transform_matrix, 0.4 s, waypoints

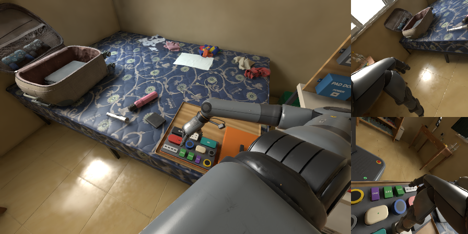R 355 -340 98, 0 0 -100, 27 96 0, 71, tips 17 -13 122, 29 105 124, 6 44 76, -13 40 67. L 419 439 334, 0 0 -100, -100 0 0, 96, tips 17 13 122, 29 -106 123, 6 -107 125, -18 -107 121. Base. Head -38 50. Camera 111 -48 722, 51 -40 -77, -62 -79 0
right matrix: -0.963 0.270 0.003 0.355 0.270 0.963 -0.003 -0.340 -0.004 -0.003 -1.000 0.098; gripper: 0.071; thumb: 0.017 -0.013 0.122; index: 0.029 0.105 0.124; middle: 0.006 0.044 0.076; ring: -0.013 0.040 0.067
left matrix: 0.000 -1.000 0.000 0.419 -1.000 0.000 0.000 0.439 0.000 0.000 -1.000 0.334; gripper: 0.096; thumb: 0.017 0.013 0.122; index: 0.029 -0.106 0.123; middle: 0.006 -0.107 0.125; ring: -0.018 -0.107 0.121
base: 0.000 0.000 0.000
head: -0.664 0.871

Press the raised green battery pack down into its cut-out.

right matrix: -0.981 0.194 -0.001 0.354 0.194 0.981 0.021 -0.333 0.005 0.021 -1.000 0.097; gripper: 0.063; thumb: 0.017 -0.003 0.124; index: 0.028 0.098 0.125; middle: 0.006 0.044 0.074; ring: -0.013 0.040 0.066
head: -0.663 0.871
